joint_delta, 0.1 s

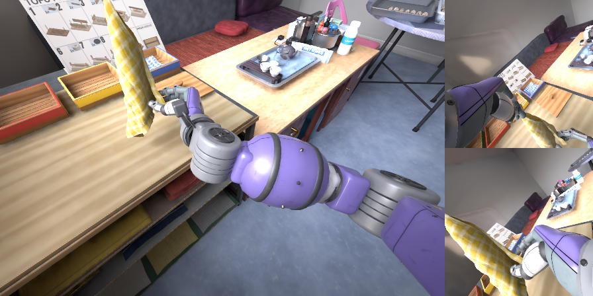R joints 85 19 -73 113 -14 -61 149, 559 143 172, 41 89 -21, 91 -42 0, 18, tips 15 29 125, 21 63 126, 4 62 126, -12 64 121. L joints 153 41 -83 103 72 -103 76, 561 172 378, 13 5 -99, -92 -37 -14, 0, tips 12 -57 118, 20 -39 121, 3 -47 126, -12 -47 122. Torso joints 299. Base. Head 0 50. Camera 196 0 435, 64 0 -77, 0 -100 0

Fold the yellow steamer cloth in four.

R500500500500500500500490t500506500i500494500m500494500r500495500 Lt509475483i498515491m503513492r500500500 B500500500 E500500
